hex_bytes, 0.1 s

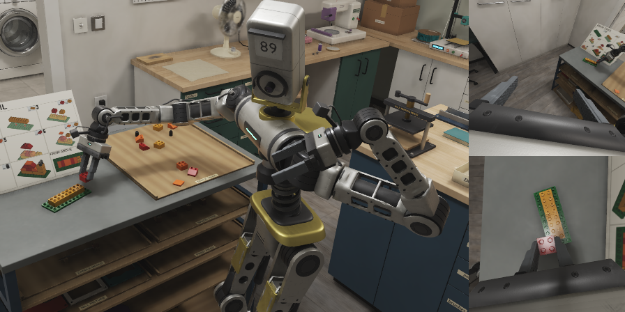R -439 907 1495, -24 91 -34, -80 0 59, 30. L 131 531 955, -85 52 0, 8 13 99, 110. Base. Camera 985, 3 47 88, 100 -7 0

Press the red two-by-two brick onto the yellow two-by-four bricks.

8E485487580F7FF7C1FFF800800800800800800000800800800
